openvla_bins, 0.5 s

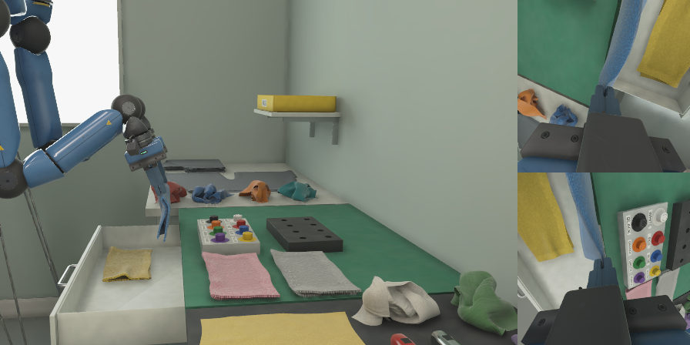R -256 44 1348, 35 91 21, 92 -37 11, 3. L -287 22 1538, 35 91 21, -92 38 -12, 5. Base. Camera 1181, 1 -99 -15

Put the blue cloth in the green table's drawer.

129 132 123 128 128 128 0 129 132 123 129 128 129 0 128 128 128
